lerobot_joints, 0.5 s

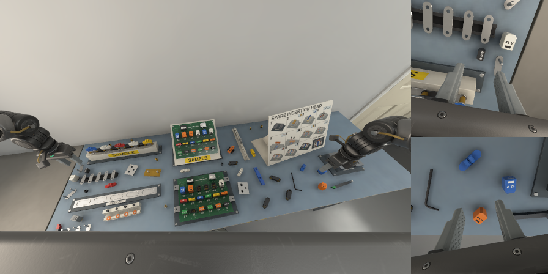R joints 92 71 -124 86 -58 3 82, 422 -592 117, 0 0 -100, 40 -91 0, 45. L joints 89 66 -123 64 -58 14 -80, 448 663 117, 0 -1 -100, -13 99 -1, 45. Torso joints 899. Base. Head 0 52. Camera 125 0 738, 62 0 -79, 0 -100 0
{"right_j1.pos": 92.2, "right_j2.pos": 70.7, "right_j3.pos": -123.6, "right_j4.pos": 86.2, "right_j5.pos": -58.5, "right_j6.pos": 2.8, "right_j7.pos": 82.2, "right_grip.pos": 41, "left_j1.pos": 88.5, "left_j2.pos": 66.0, "left_j3.pos": -122.9, "left_j4.pos": 64.3, "left_j5.pos": -58.0, "left_j6.pos": 13.9, "left_j7.pos": -80.1, "left_grip.pos": 41, "t1.pos": 898.6, "forward.pos": 0.0, "left.pos": 0.0, "turn_left.pos": 0.0, "pan.pos": 0.1, "tilt.pos": 51.9}

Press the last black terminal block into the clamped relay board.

{"right_j1.pos": 89.6, "right_j2.pos": 68.7, "right_j3.pos": -122.8, "right_j4.pos": 70.3, "right_j5.pos": -58.5, "right_j6.pos": 10.5, "right_j7.pos": 78.7, "right_grip.pos": 41, "left_j1.pos": 88.5, "left_j2.pos": 66.1, "left_j3.pos": -122.9, "left_j4.pos": 64.4, "left_j5.pos": -58.0, "left_j6.pos": 13.8, "left_j7.pos": -80.1, "left_grip.pos": 41, "t1.pos": 898.7, "forward.pos": 0.0, "left.pos": 0.0, "turn_left.pos": 0.0, "pan.pos": 0.1, "tilt.pos": 51.9}
